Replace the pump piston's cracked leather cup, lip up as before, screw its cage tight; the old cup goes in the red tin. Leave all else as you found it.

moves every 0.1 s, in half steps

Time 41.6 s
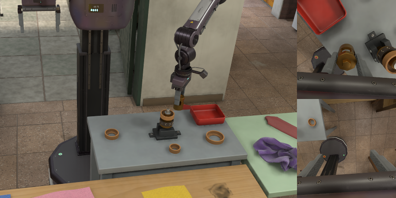C532 R423668611500600500403500474110e380599674 L558752642500600500455500411042e588648701

L500560503e493526480
L499554502500502500500e491524478
L499542502e495532486
L496526502e499530494
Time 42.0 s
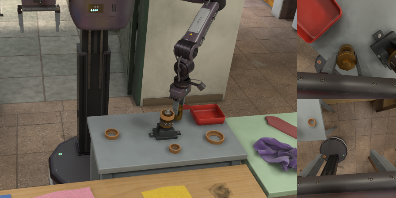C532 R423668611500600500403500474110e380599674 L558765642500600500450500414042e587655698

L499518504
hold
L499500502
hold
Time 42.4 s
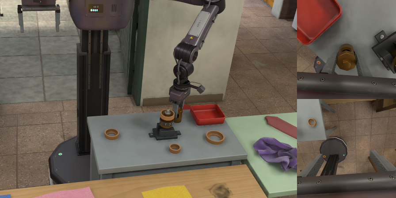C532 R423668611500600500403500474110e380599674 L558767642500600500450500413042e587657698

hold
L499498502
hold
hold
hold
L499496502
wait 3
L499498502500500500517
hold
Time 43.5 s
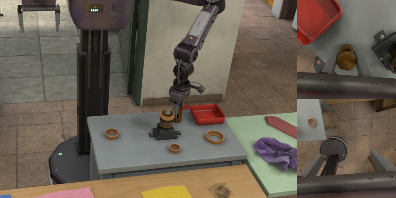C532 R423668611500600500403500474110e380599674 L558767642500600500450500413042e587657698

hold
hold
hold
hold
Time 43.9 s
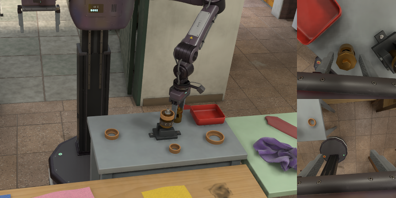C532 R423668611500600500403500474110e380599674 L558767642500600500450500413059e587657698

L499494504
L499476504
L499454502498502499500
L497428498500508500500
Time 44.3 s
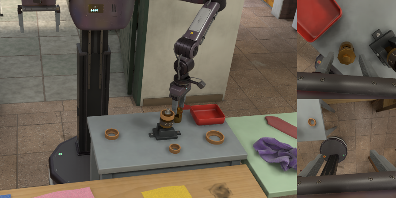C532 R423668611500600500403500474110e380599674 L558762642500600500449500414059e587655700

L494410491500518500516
L486412472500536500500
L474422451500552500500e471456461
L464442431500560500500
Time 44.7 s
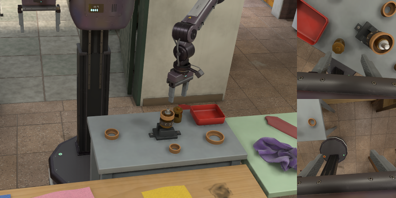C532 R423668611500600500403500474110e380599674 L554742634500600499425499434075e585646698

L459462417501562498500
L458480419500556500500
L464498431500546500500
L478524456500532500500
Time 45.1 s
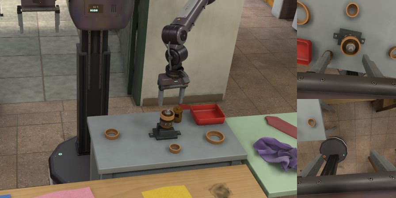C532 R423668610500600500403500474110e380599674 L546739617500600500405500469075e573643683

L489544477497520500500
L496550492497510500500
L500542500
L500530503
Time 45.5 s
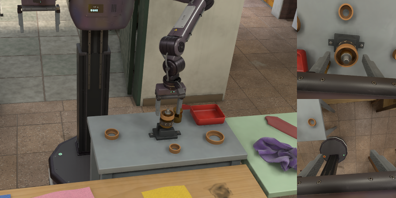C532 R423668611500600500403500474110e380599674 L545749615500600500403500475075e569648678

L500520503500500500479
L500510503
hold
hold
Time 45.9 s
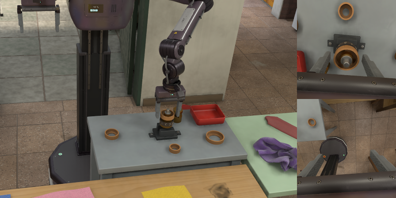C532 R423668611500600500403500474110e380599674 L545752615500600500403500475067e569649678

hold
hold
hold
hold
L500480503500500500496
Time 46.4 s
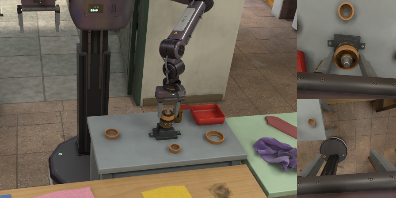C532 R423668611500600500403500474110e380599674 L545751615500600500403500475056e569649678

L500460503
L498448503e494472501
L494448498e488472496
L480458480500504500500
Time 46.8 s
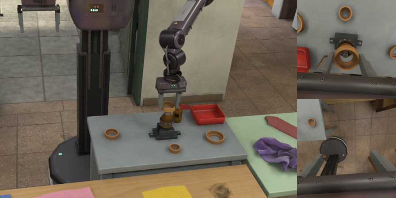C532 R423668611500600500403500474110e380599674 L544741614500600500403500475056e569643679

L463476463500506500500
L448502446500510500500
L439526435498512499500
L439544435498514499500
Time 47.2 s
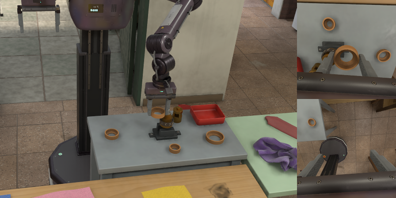C532 R423668611500600500403500474110e380599674 L534742603500600500402500482056e556646670

L446556442498514499500
L459572458498512499500
L473582473498508499500
L488582486499506502500
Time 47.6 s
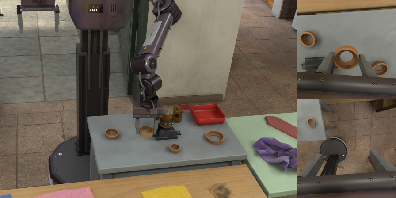C532 R422668611500600500403500474110e380599674 L524760591500600501400500491056e537659661

L498576499
L502562504
L504546505
L502530507
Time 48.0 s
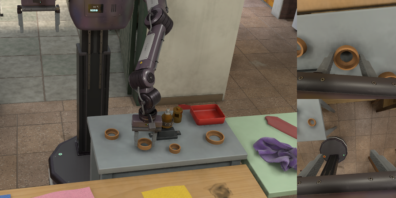C532 R423668611500600500403500474110e380599674 L524773591500600500400500492056e529671661

L501520506
hold
hold
hold
hold
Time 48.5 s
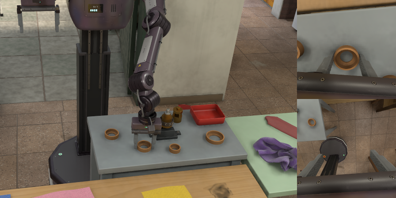C532 R422668611500600500403500474110e380599674 L524775591500600500400500492056e527674661

hold
L501498508
L503498512
hold
hold
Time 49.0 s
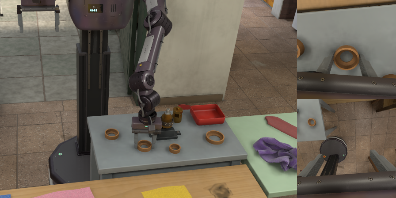C532 R422668611500600500403500474110e380599674 L524775591500600500400500492056e529673661

L502496507
hold
L501496506500500500517
L501498506
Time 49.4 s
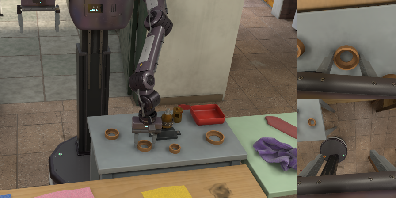C532 R423668611500600500403500474110e380599674 L524774591500600500400500492056e529673661

hold
hold
hold
L502484507
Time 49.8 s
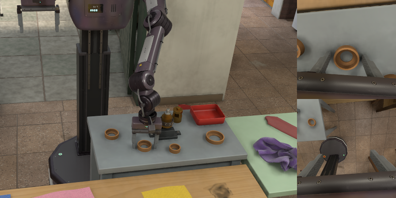C532 R423668611500600500403500474110e380599674 L524775591500600500400500492073e529673661

L502464507
L502438507
L501416508500498500489
L511406518500496500500
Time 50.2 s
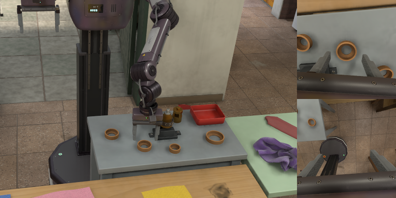C532 R423668611500600500403500474110e380599674 L524762591500600500400500492073e536663661

L523408532500492500500
L538418546500488500500e573450526
L552434558502488501500
L558450566502488501500
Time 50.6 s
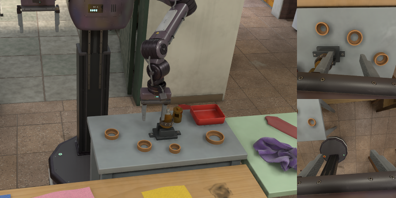C532 R423668611500600500403500474110e380599674 L532744600500600499401500484062e554649668

L559462568500488500500
L552480564500490500500
L545500553502492501500
L528526536502494501500
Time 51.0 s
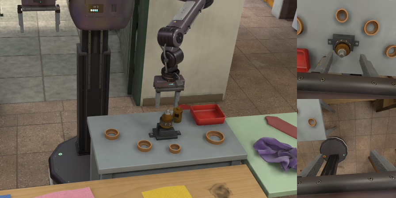C532 R423668611500600500403500474110e380599674 L544739613500600499403500476062e570646679

L513550517
L505558506
L500550503
L499536502
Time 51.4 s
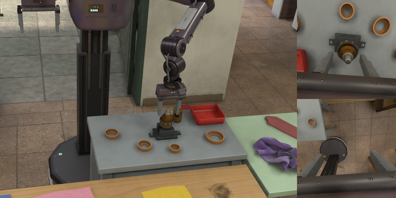C532 R423668611500600500403500474110e380599674 L545751615500600500403500475062e571652679

L499524502
L499512504
hold
hold
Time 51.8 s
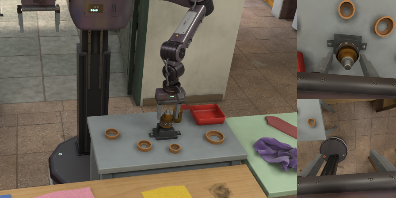C532 R423668611500600500403500474110e380599674 L545755616500600500403500475062e571654679

L500498500500498500477
hold
hold
hold
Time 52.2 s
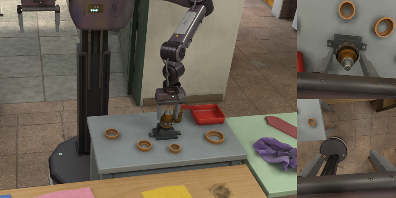C532 R423668611500600500403500474110e380599674 L545755615500600500403500474062e571654678

hold
hold
hold
hold
L500498503500500500494
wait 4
L499498502
L498500499
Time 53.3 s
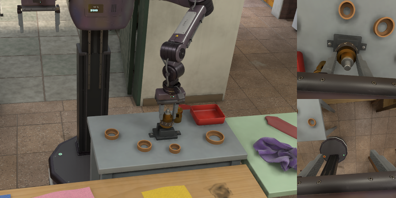C532 R423668611500600500403500474110e380599674 L545755615500600500403500474043e570654678

hold
hold
L500480503
L500460503
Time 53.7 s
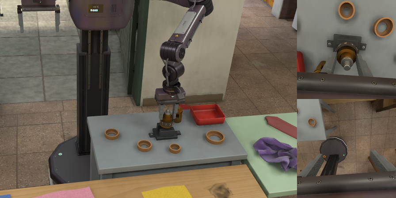C532 R423668611500600500403500474110e380599674 L545753615500600500403500474043e570653678

L499448502
L500446503
L500444503e496470502
L495446506e496472502
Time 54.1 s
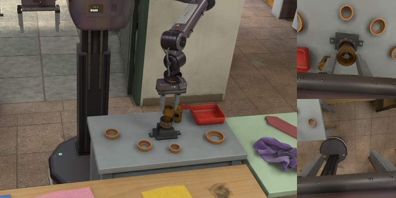C532 R423668611500600500403500474110e380599674 L545742615500600500403500474043e571647680

L481458516e498480503
L463476527e499490502
L443502540e500500500
L430528551
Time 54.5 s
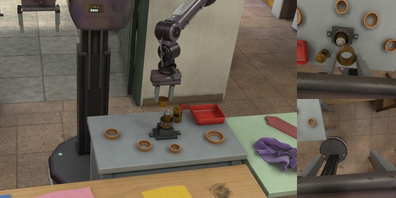C532 R423668611500600500403500474110e380599674 L537737620500600500403500474043e572644682

L426544553
L430554548
L439566542
L448574536
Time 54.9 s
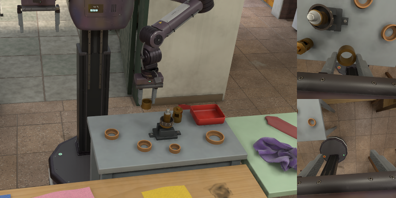C532 R423668611500600500403500474110e380599674 L522750630500600500403500474043e570651678

L467576525
L485572514
L495560506
L500544503
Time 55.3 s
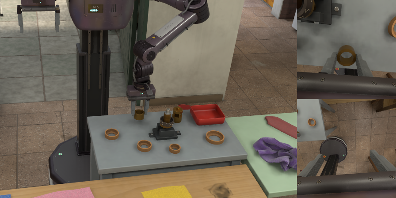C532 R423668611500600500403500474110e380599674 L517766634500600500403500474043e567660675

L502530501
L500520503
L500508503
hold
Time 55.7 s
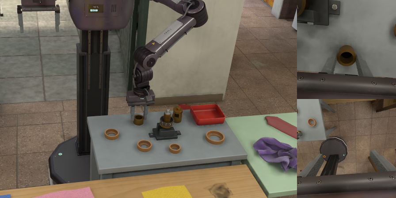C532 R423668611500600500403500474110e380599674 L517771634500600500403500474043e566663675

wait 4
L502500501
hold
hold
hold
L502500501500500500516
hold
hold
hold
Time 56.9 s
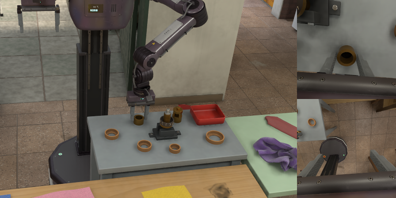C532 R423668611500600500403500474110e380599674 L517771633500600500403500474055e566663675

L500500503
hold
L499486504e498486499
L500466503
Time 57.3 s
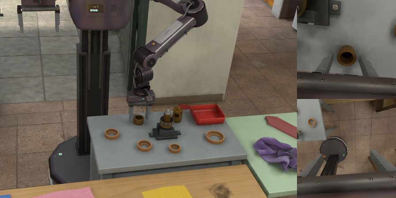C532 R423668611500600500403500474110e380599674 L517770634500600500403500474059e566662675

L507442498498500499515
L516422492
L533414482
L550420470
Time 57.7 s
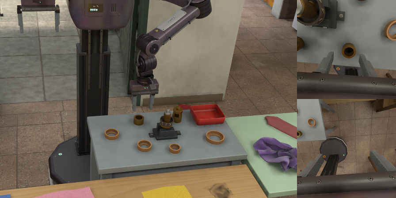C532 R423668611500600500403500474110e380599674 L521754631500600499403500474059e570653678

L564432460
L570442455
L570454455
L565466459
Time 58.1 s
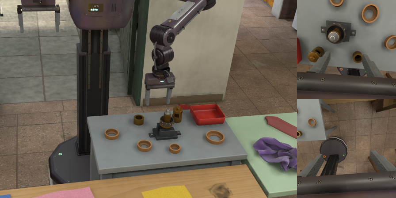C532 R423668611500600500403500474110e380599674 L536742621500600500403500474074e572647681

L552490466500500500500
L538516476
L524544488
L508562496
